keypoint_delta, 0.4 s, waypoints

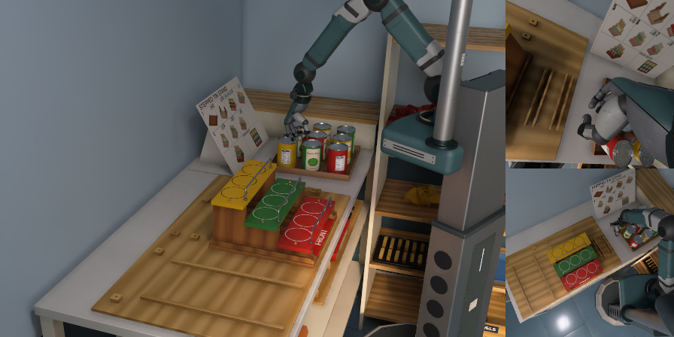R 178 783 1990, 37 84 -40, -60 54 59, 7, tips 18 31 106, 18 63 108, 6 44 74. Base. Camera 969, 0 41 91, 100 -1 0

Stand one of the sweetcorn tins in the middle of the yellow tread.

R482510679496489481507487478t500500500i500500500m500500500 B500500500
